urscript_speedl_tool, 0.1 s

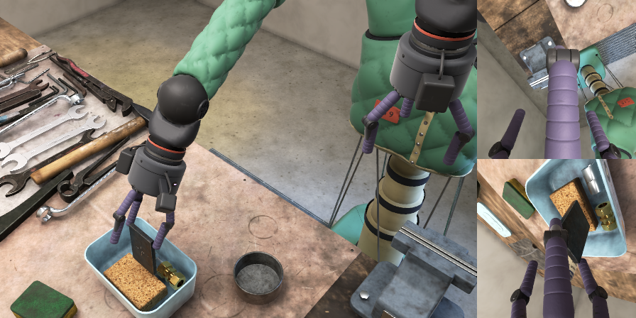R -178 620 472, -37 83 -42, 56 56 61, 70. L 221 404 457, 0 100 0, -74 0 68, 102. Camera 764, 0 69 73, 100 1 0

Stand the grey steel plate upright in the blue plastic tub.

speedl(in_tool([0.001, 0.007, 0.010, -0.15, 0.05, 0.08]), a=5) # right
rq_move(103) # right
speedl(in_tool([0.000, 0.000, 0.000, 0.00, 0.00, 0.00]), a=5) # left
rq_move(0) # left
